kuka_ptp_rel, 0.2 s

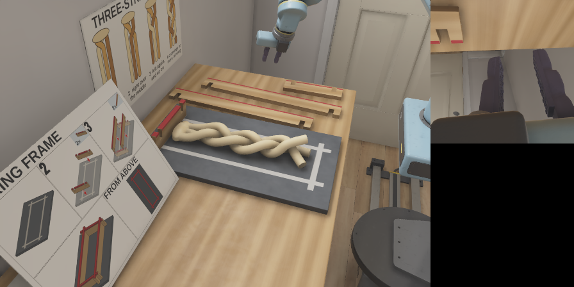R joints 17 36 25 102 -51 45 -91, 613 -28 117, 22 -15 -96, 92 36 15, 29. Torso joints 499. Base. Camera 389 1152 687, 27 -74 -62, -94 -35 0

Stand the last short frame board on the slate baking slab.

PTP_REL {A1 5.97, A2 0.13, A3 1.37, A4 1.27, A5 5.77, A6 2.86, A7 -2.37}
